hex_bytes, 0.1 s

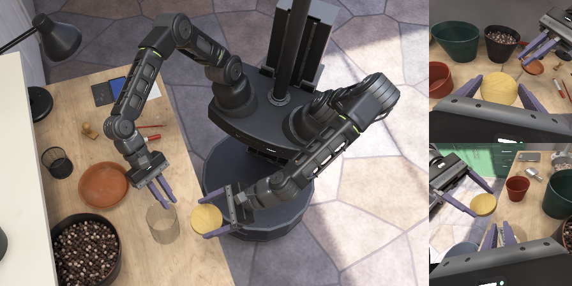R -120 1132 442, 46 73 -50, -70 -5 -71, 17. L -14 1146 398, -77 62 -11, -14 0 99, 92. Camera 1365, 1 87 49, 100 -1 0

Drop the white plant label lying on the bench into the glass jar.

83B8658277DF855878E05800800800800800800401
